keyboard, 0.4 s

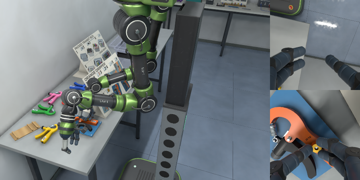R -271 984 1095, 2 100 1, 84 -2 55, 6, tips 0 -12 145, 12 10 146, -12 11 146. L -264 812 715, 1 100 2, -22 2 -98, 33, tips 0 26 146, 12 -24 146, -12 -24 146. Base. Camera 1035, 1 57 82, 100 -3 0

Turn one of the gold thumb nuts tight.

R> r1 s1 q26 z7 thumb 0 -12 3 index 0 10 2 middle 0 12 3 L> x1
